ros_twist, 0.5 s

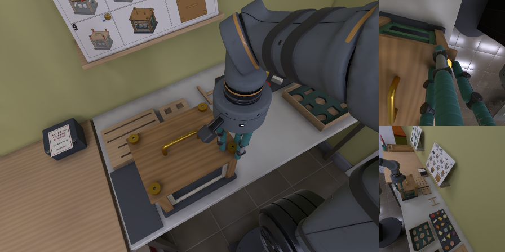R 375 99 211, -1 0 -100, -54 -84 1, 34. Base. Camera 192 273 670, 53 -19 -82, -46 -89 -9

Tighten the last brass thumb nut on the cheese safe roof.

twist: {linear: {x: -0.001, y: 0.001, z: 0.000}, angular: {x: 0.00, y: 0.00, z: -0.25}}
gripper: {position: 0.000}
cmd_vel: {linear: {x: 0.000, y: 0.000}, angular: {z: 0.000}}
